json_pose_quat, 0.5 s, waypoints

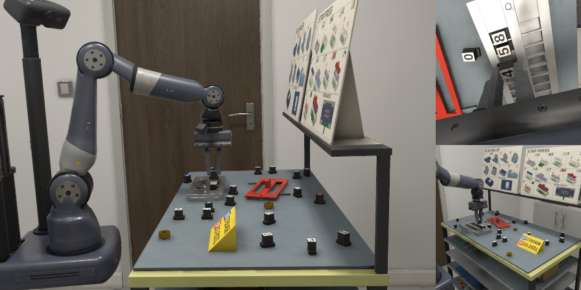R 472 35 76, 0 -1 -100, -99 17 0, 18. Base. Camera 351 -1225 342, 11 98 -15, 99 -11 -4
{"arm": {"position": [0.472, 0.035, 0.076], "rotation": [0.003, 0.644, -0.765, 0.001], "gripper": 0.018}, "base": [0.000, 0.000, 0.000]}

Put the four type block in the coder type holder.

{"arm": {"position": [0.473, 0.033, 0.076], "rotation": [0.002, 0.645, -0.765, 0.001], "gripper": 0.010}}
